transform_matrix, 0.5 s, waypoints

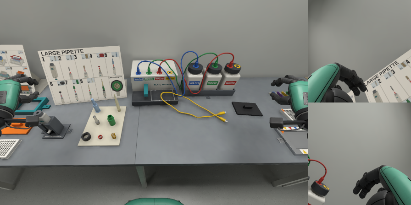R 467 -445 257, 80 -18 -57, 56 -12 82, 22, tips 15 28 124, 24 65 125, 7 65 125, -10 40 66, -21 39 60. L 474 456 253, 81 17 -57, -56 -12 -82, 23, tips 15 -28 124, 24 -65 125, 7 -66 125, -10 -41 66, -22 -40 59. Base. Head 0 43. Camera 109 5 567, 68 0 -73, 0 -100 0
right matrix: 0.213 0.555 0.804 0.467 0.977 -0.118 -0.177 -0.445 -0.003 0.823 -0.567 0.257; gripper: 0.022; thumb: 0.015 0.028 0.124; index: 0.024 0.065 0.125; middle: 0.007 0.065 0.125; ring: -0.010 0.040 0.066; little: -0.021 0.039 0.060
left matrix: 0.204 -0.557 0.805 0.474 -0.979 -0.116 0.167 0.456 0.000 -0.823 -0.569 0.253; gripper: 0.023; thumb: 0.015 -0.028 0.124; index: 0.024 -0.065 0.125; middle: 0.007 -0.066 0.125; ring: -0.010 -0.041 0.066; little: -0.022 -0.040 0.059
base: 0.000 0.000 0.000
head: 0.001 0.756

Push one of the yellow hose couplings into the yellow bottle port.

right matrix: 0.212 0.555 0.804 0.468 0.977 -0.121 -0.175 -0.449 0.000 0.823 -0.568 0.255; gripper: 0.023; index: 0.024 0.066 0.125; middle: 0.006 0.066 0.125
left matrix: 0.205 -0.556 0.805 0.474 -0.979 -0.111 0.173 0.453 -0.006 -0.824 -0.567 0.254; middle: 0.006 -0.065 0.125; little: -0.021 -0.039 0.059
base: 0.001 -0.075 -0.002
